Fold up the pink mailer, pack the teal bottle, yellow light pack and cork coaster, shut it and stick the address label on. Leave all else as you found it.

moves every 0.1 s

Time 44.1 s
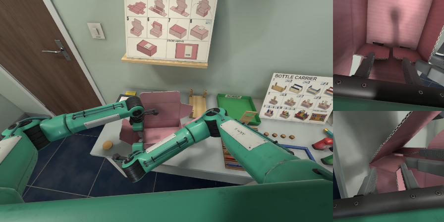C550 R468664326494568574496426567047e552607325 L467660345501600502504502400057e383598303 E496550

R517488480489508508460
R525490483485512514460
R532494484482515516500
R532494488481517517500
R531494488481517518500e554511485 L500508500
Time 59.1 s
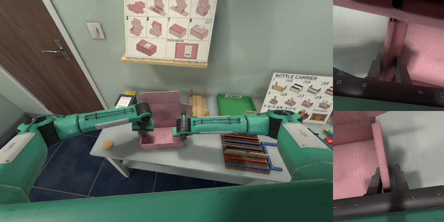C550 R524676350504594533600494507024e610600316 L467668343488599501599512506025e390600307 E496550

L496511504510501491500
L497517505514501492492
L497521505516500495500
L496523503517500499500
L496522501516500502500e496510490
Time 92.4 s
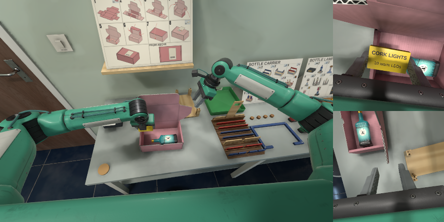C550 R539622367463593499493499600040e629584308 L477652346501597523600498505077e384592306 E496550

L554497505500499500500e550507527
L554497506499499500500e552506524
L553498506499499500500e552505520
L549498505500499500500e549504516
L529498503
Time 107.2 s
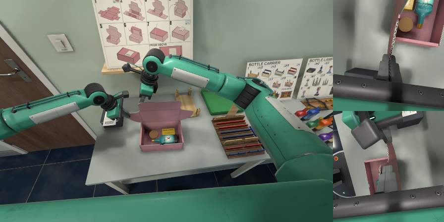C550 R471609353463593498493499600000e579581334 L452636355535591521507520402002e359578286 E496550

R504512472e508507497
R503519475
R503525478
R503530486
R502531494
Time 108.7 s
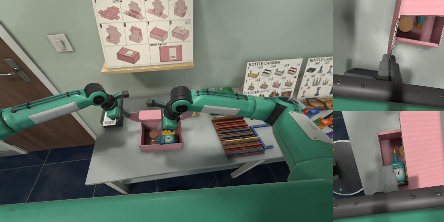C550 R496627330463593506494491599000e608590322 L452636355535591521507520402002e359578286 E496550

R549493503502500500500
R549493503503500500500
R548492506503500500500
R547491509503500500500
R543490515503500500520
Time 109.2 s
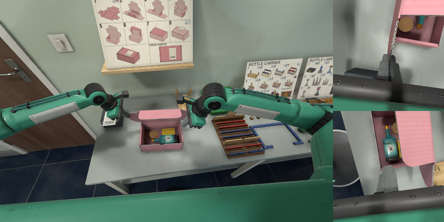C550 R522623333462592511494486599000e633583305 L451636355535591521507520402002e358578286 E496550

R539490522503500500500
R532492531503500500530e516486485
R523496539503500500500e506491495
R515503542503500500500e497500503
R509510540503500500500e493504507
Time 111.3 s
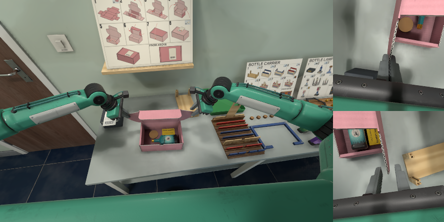C550 R535634360462591519497478598026e636584302 L451637355535591521507520402002e358578286 E496550

R495513502
hold
hold
R501499499500500500474
hold
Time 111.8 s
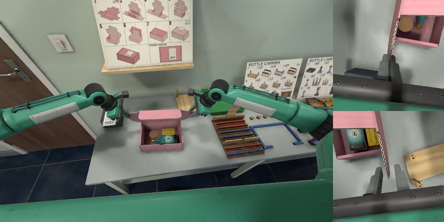C550 R534636360462591519497478598014e635586302 L451637355535591521507520402002e358578286 E496550

hold
hold
R500499500501501500500 L501502499501498500500
R499499497500508501500 L502503496500492499500
R498500493499515503500 L503503494499486498500
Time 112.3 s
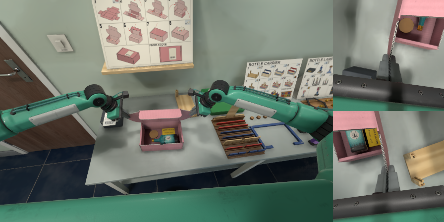C550 R534636359462590521505480598002e635586301 L452637354535591524515519403002e358578285 E496550

R498500492499517503500 L504503493499483497500
R497500492498517503500 L505503493498482497500
R496500492498517503500 L505503493498482497500
R496500492498517503500 L506502493497483497500
R495499492497517503500e497503502 L506502494497483497500
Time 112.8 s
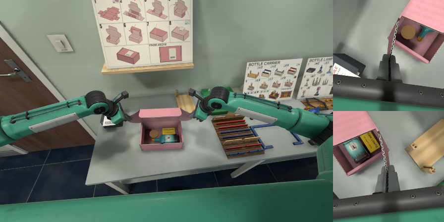C550 R533637355465589529538485591002e636589299 L453637351532590531547514413002e357581283 E496550

R494499493496517503500 L506502494496482497500e505503506
R493499494497517502500 L506501495496482498500
R493499494497517502500 L507501495497483498500
R493499494497517502500 L507501494497483498500
R493499493498518502500 L508501494497482498500
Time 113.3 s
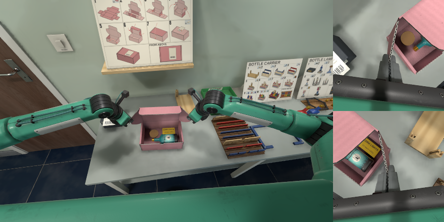C550 R531636353472590534567492574002e633592301 L457637348525590536574506433002e360583286 E496550

R492499493498518502500 L508501495498482498500
R492499494498517502500 L508501495498483499500
R491499495498517502500 L508501496498482499500
R491499495499517502500 L508501496498482498500
R491499495499517501500 L508502496499482498500
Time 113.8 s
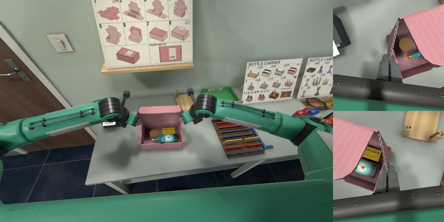C550 R526636350482590539588497548002e626598304 L461637346515591540592502462002e365588290 E496550

R491500495499517502500 L509502497499482499500
R491500495499517502500e483509509 L509502497499482499500
R490500495500518502500e481509510 L509502497500482499500
R490500496501518502500 L509503497501482498500
R491501496502517502500 L508503497502482498500e516511509
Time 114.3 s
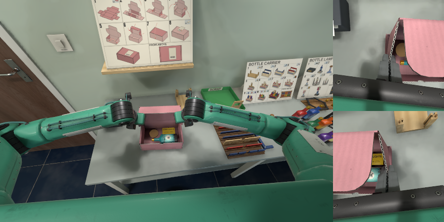C550 R522636348493589544599500515002e616604309 L466637344503590544600499494002e374595296 E496550

R491502495502517502500 L508504497503482499500e518511510
R492503495503515502500 L508504497504483499500e518513508
R495506493508509502500 L505508494508489499500e510514500
R499509491512504501500 L502511490512496500500e501513493
R500509489513502500500 L500512488514499501500e498513490
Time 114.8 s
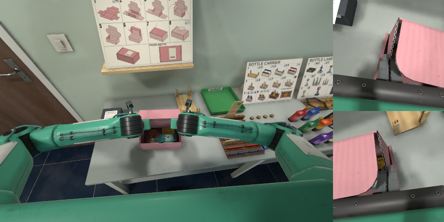C550 R519640345498581559600504499002e611610308 L469641341496582558599496513002e379601297 E496550

R500510489514502500500 L500512489514499501500e498513490
R501511490514501500500 L500513489514499501500
R501511492514500500500 L500513490514500501500
R501512492514500500500 L499514491515500501500
R501510492513500501500 L499512491513500501500
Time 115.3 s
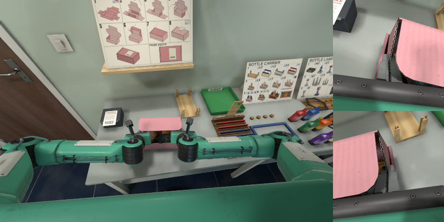C550 R519647340497560580600504500002e613617301 L469647337495562579599495511002e379609291 E496550

R501506494507500501500 L499507493508500500500
L500503497
R501500499500501500500
hold
hold
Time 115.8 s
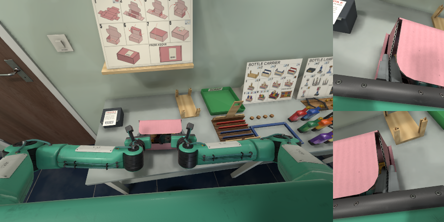C550 R520648340497557582600504501002e613618299 L469649336495558581599494510002e379611289 E496550

R500499500499501501524
hold
hold
R500500499500500500500
R502500496
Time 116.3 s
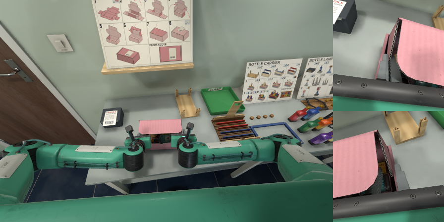C550 R520648340497557582600504500026e613618299 L469649336494558581599495511002e379611289 E496550

R510501483
R519501472499499500524e519497487
R525495481495495499500e531480490
R525486498491489497500e539463495
R518479508486482495500e539450502
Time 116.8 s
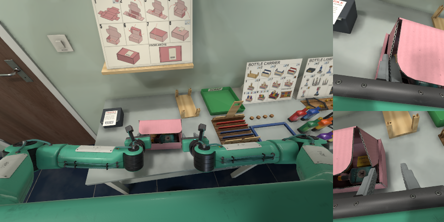C550 R531645333490565575599502512050e626610295 L469649336494558581599495511002e379611290 E496550

R508476511482477494500e531445508
R503474512480476494500
R502473512479476494500
R501473511480475494500
R498474510481474495524
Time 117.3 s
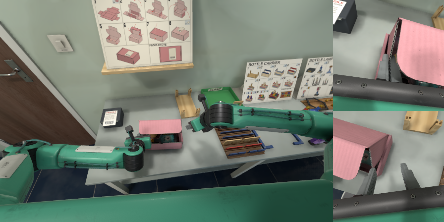C550 R532631339472589537583503556053e638583299 L469649336494558581599495511002e379611289 E496550

R489476509481474495500
R480479507482473495500
R475480506483473496500
R474482504484472496500
R470491502485472495500
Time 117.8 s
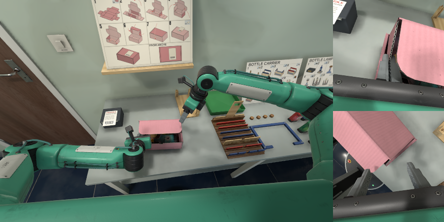C550 R521620343473596492546520587074e625574315 L469649336494558581599495511002e379611289 E496550

R467500501486472494500
R464507500487471494500e440500535
R464511499489472494500e439504529
R469514498491476495500e445507521
R476516497494481496500
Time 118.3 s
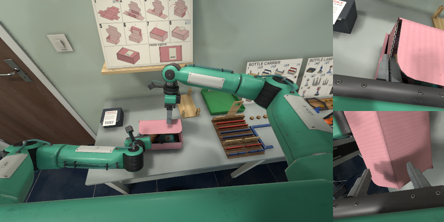C550 R503626343496593462502538593074e595575331 L469649336495558581599495510002e379611289 E496550

R487518495499489498500
R496520493502496499500
R501513495
hold
hold
hold
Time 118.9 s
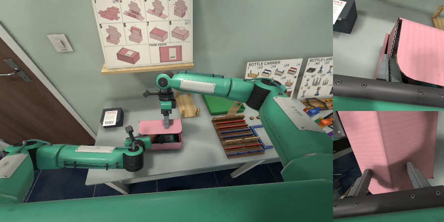C550 R501633341500593463497537593074e588579333 L469649336495558581599495510002e379611289 E496550

hold
hold
hold
R501499499
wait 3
L499500499500500500524
hold
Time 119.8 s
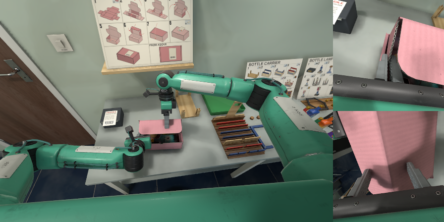C550 R501633341500593463497537593074e589578332 L469649336494558582599495510016e379611289 E496550

hold
hold
L498500491e498499499
L493503475e493501492
R500499499 L483501472500500501500
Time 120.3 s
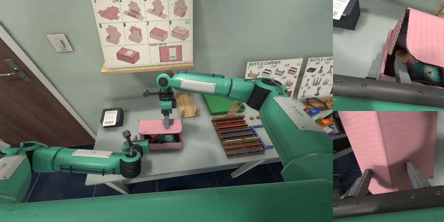C550 R501632341500593463497537593074e589578332 L466650329495558581599495510026e377611287 E496550

L471496481500501503500
L469491491500504508504
L475490497500506513500e481478495
R501502499504500500497 L482490499501507515500e488480502
R502506498511499501500 L484490499501508516500
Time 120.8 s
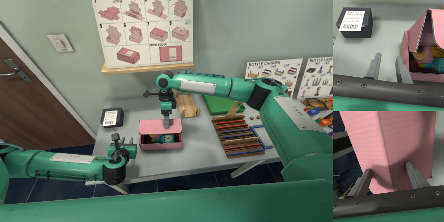C550 R501633341500594465497535594072e589578332 L454646326492556582599512502030e366602281 E496550

R502508496516499501493 L483490498501508517500
R502510494517500500500 L484490498501508517500
R501510494517500500497 L484492499500508517500
R501510495517500501500 L484494501500508517500
R501510496517500501496 L483497503501508516500e490482497
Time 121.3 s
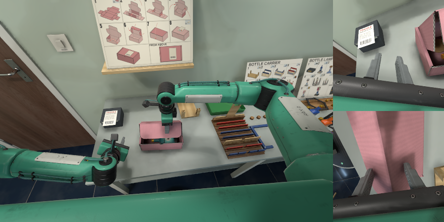C550 R501638339499600499496501600059e593577331 L443642326487551585588546485030e360594280 E496550

R501510496517500501497 L482501504501508516500
R501509496516500501496e500499500 L482503505500508517500
R501509497517500501500 L483503506500508517500
R501509498517500500490 L484503506501508516500
R501509498516500500500 L483503505501508516500
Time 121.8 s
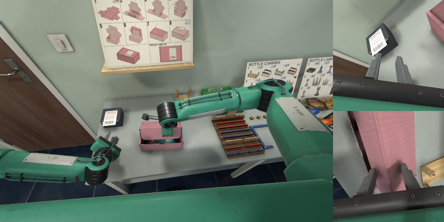C550 R501643338498595531496469595049e593578331 L433644330486545588565571474030e355586276 E496550

R501510497516500501496 L483503505501508516500e493487495
R501512496515500501500 L483503505501508516500
R501514493513500500506 L483502506500508517500
R501517491510500500500 L483502506500508517500
R501516489504500500510 L485504507501508516500
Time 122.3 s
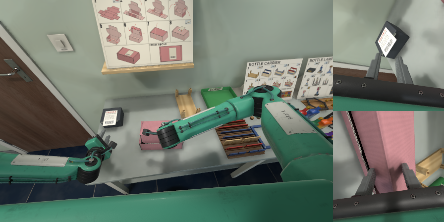C550 R502651335497585553497447585062e590584331 L423645334486540591535588467030e351579272 E496550

R502514485495500500500 L486507510501508516500e496497492
R502514484488500499512 L490511516501508516500e500502498
R502519486484500499500 L495516523501508517500
R501521492485500500500 L499514521500506513500
R501519496490500500500 L501507510
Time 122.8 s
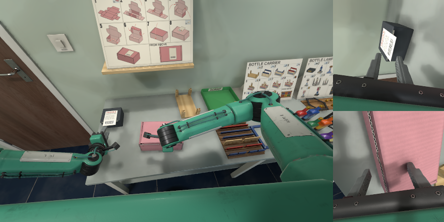C550 R502660329498594534497466594075e591589329 L419653343488535593506594466030e352580273 E496550

R501512498
R501505498498500500500 L501498498500500500500
hold
hold
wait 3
L502499500
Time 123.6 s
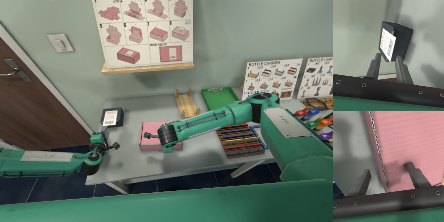C550 R502662329498595532497468595075e592591328 L419653343488535593506594465030e352580274 E496550

hold
L501499499
hold
hold
R502491499497500500500 L495509513
R503480500494500499500e504485504 L490517527
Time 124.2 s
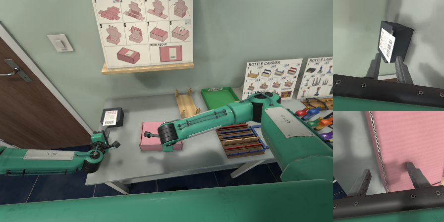C550 R502659329498596529497471596075e592590329 L418656348488535593505594465030e352580275 E496550

R507476506493500499500e509480504 L491514527501501501500
R513479511493500500460e517482500 L495508520
R522481517492501500460e525482496 L498504516500500500500
R529483523491501500460 L499501514500500500470
R532484528491500500474 L500500509500500500500
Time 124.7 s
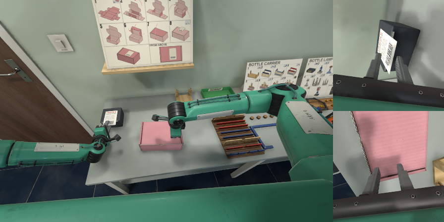C550 R511650336499599516497484599035e603579327 L415660358489534593505594466030e355582279 E496550

R531485528491500500500
R532484528491501499500
R530485526491501500500
R519491515494500500500
hold
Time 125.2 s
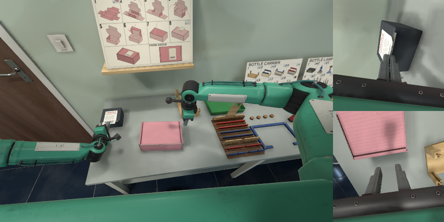C550 R526642350499600500498500600028e614573323 L415659359489533594505594467000e355582279 E496550

R500499499
hold
L500500498
L500491498
L501480497
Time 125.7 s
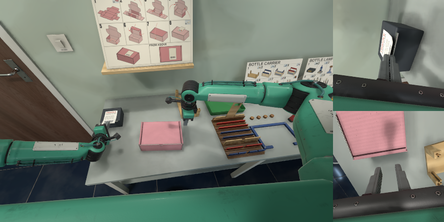C550 R526642350499600501498499600028e614573323 L415657358489534593505594467000e354581278 E496550

L501471495e492484494
L500469493e492483493
L503469490e492485491
L506471483
L512479472500501500500
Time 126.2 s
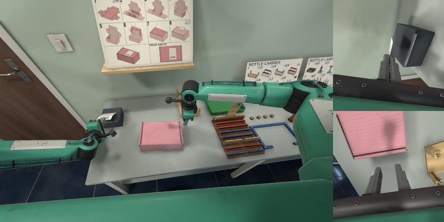C550 R526642350499600501498499600028e614573323 L417641352489534593505594466000e350573273 E496550

L518486463
L523491459500501500500e501508499
L527495462501502500500e506511508
L535498474501502500500e514517522
L542500486500502500500e524522534
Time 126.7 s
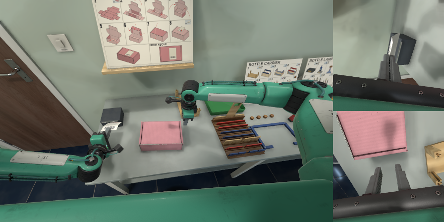C550 R526642350499600501498499600028e614573323 L432637334492534594504594466000e352578275 E496550

L548501498e533525543
L552500506500502500500e541524546
L554501509e545524544
L554501509501502500500e546523539
L554501509e547522534
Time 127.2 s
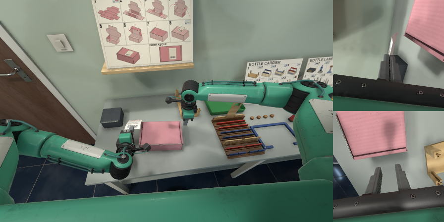C550 R526642350499600501498499600028e614573323 L461638337495534594503594466000e373591298 E496550

L553501509500502500500e547519529
L552501507e547516526
L549502504500502500500e545515520
L545502498500502500500e541515515
L540503493e539515511
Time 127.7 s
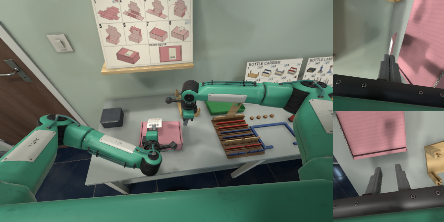C550 R526642350499600501498499600028e614573323 L488640339498534594502594466000e399601310 E496550

L537504489e537516507
L533504487500501500500e534514504
L519503491
hold
hold
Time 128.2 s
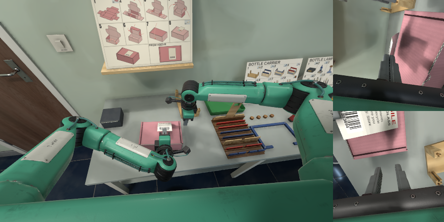C550 R526642350499600501498499600028e613573323 L499642336498535594501594465000e413607313 E496550

hold
hold
hold
hold
L498500499
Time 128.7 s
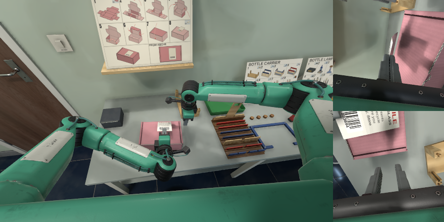C550 R526642350499600501498499600028e613573323 L499642336499535594501594465000e413607312 E496550

hold
hold
hold
R485500500 L500506499
R471501500e474502514 L500513498500499499500
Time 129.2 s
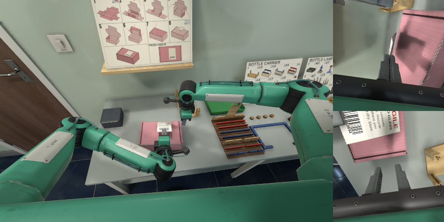C550 R521642350499600501498499600028e611573324 L499644336498535594501594465000e412607312 E496550

R465501500 L499516496
R465501500 L499515494
R467505498 L499514493
R469509497 L500515493
R471513498 L500515495e502504497
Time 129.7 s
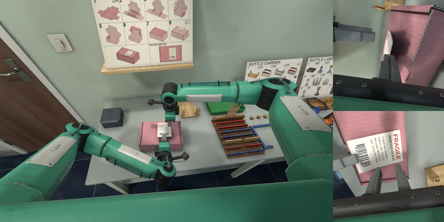C550 R503646350499600500498500600028e595576331 L499653333498535594502594465000e414613309 E496550

R473517498 L500514496
R484523497 L500508497
R495526496
R500521497 L500499499
R500513499 L500499499500500500510
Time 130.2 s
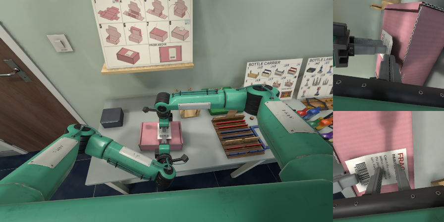C550 R497658349499600500498500600028e587584331 L499656332498535594502594465002e414614308 E496550

R500506499e499501500 L500498499
L500497497
L500496490
L500493482
L495490480e494508493
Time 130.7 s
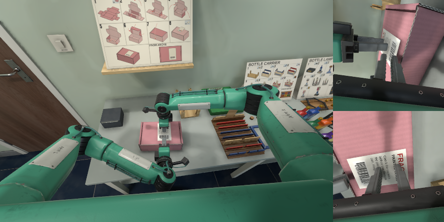C550 R497658350499600501498499600028e586583332 L499654328498535594502594465010e415615308 E496550

L487487482500500500520e483510487
L473487489e465511477
R500503498 L461488496e449508470
R500497492 L453489501e444494474
R501491483 L448491504e443478481
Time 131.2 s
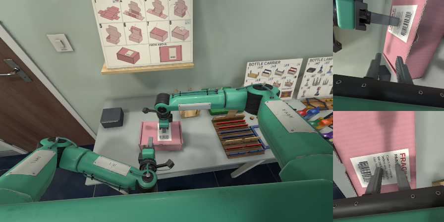C550 R498657347499600501498499600028e587583332 L480648324498535594503594465030e395618296 E496550

R501492479 L447491506e444470482
R501499478 L452492504e451470482
R501506485 L471495502
R501510493 L491498501
R501508497
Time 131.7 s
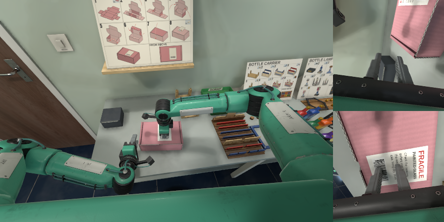C550 R498658340499600501498499600028e589585331 L463645327498535594502594465030e375606289 E496550

hold
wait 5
L501500500
hold
L501499499
hold
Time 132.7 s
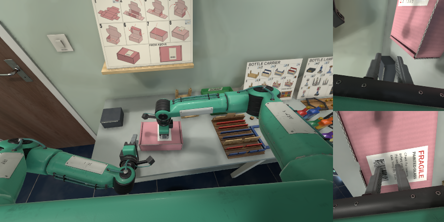C550 R498658340499600501498499600028e588585331 L463645327498535594502594465030e375606289 E496550

R502500499 L499499501500500500530
R504490499 L490497509
R509478500500500500532 L482494517
R517471500 L478493520
R527472499 L479494518
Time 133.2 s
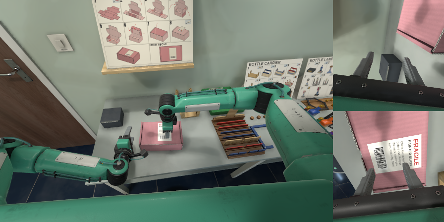C550 R504649340499600501498499600060e594580331 L455643334498535594502594466060e368600286 E496550

R536474500e534480492 L488496511
R541475501 L497498503
R542475501
R540477500
R524486499
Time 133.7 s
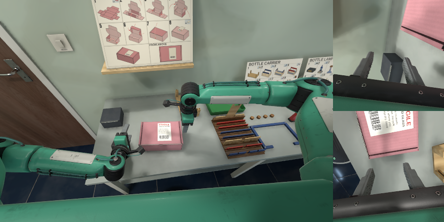C550 R524636340498600501498498600060e614570323 L453642336498535594502594465060e365597285 E496550

R507495499
R500499500
hold
hold
hold
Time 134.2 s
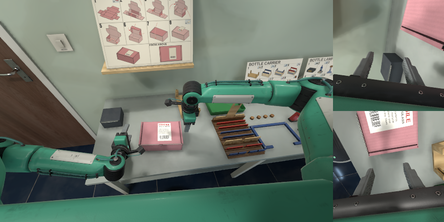C550 R525636340499600501498499600060e616570322 L453643336498535594502594465060e365597285 E496550

hold
hold
hold
hold
hold
